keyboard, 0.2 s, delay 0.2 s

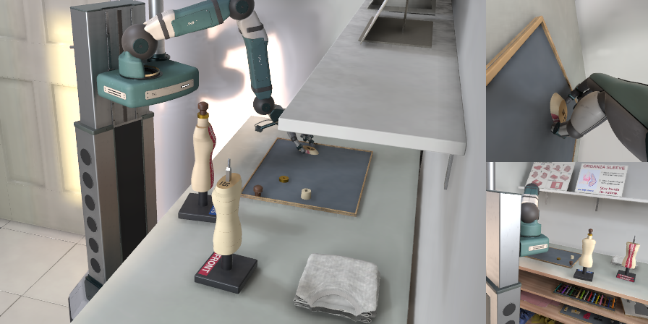R 261 841 1968, 52 76 -39, 62 -1 79, 29, tips 15 16 124, 15 78 125, 6 43 74. Base. Camera 861, 1 42 91, 100 -3 0

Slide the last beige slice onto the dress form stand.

> x11 thumb 0 2 0 index 0 -4 0
